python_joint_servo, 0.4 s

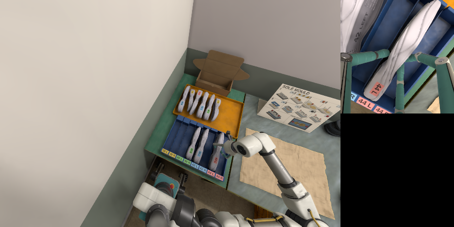R joints 107 68 -81 119 -83 93 -42, 477 -232 89, 9 9 -99, 5 -99 -9, 21, tips 0 -24 199, 7 11 196, -5 11 197. Torso joints 188. Base. Camera 226 17 904, 40 19 -90, 41 -91 -1
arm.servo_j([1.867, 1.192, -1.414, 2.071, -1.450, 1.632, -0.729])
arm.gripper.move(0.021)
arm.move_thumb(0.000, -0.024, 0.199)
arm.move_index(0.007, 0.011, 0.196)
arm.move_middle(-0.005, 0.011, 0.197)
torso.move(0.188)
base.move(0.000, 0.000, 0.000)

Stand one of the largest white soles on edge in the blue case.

arm.servo_j([1.867, 1.193, -1.418, 2.072, -1.451, 1.628, -0.730])
arm.gripper.move(0.006)
arm.move_thumb(0.000, -0.013, 0.196)
arm.move_index(0.001, 0.005, 0.194)
arm.move_middle(0.001, 0.004, 0.194)
